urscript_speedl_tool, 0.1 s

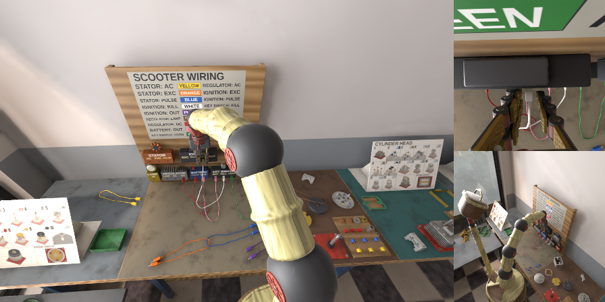R -121 629 660, -1 98 17, 100 0 7, 23. Base. Camera 863, 0 65 76, 100 0 0

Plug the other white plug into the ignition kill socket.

speedl(in_tool([-0.066, 0.006, -0.090, 0.00, 0.00, 0.00]), a=5)
rq_move(210)
set_base([0.000, 0.000, 0.00])
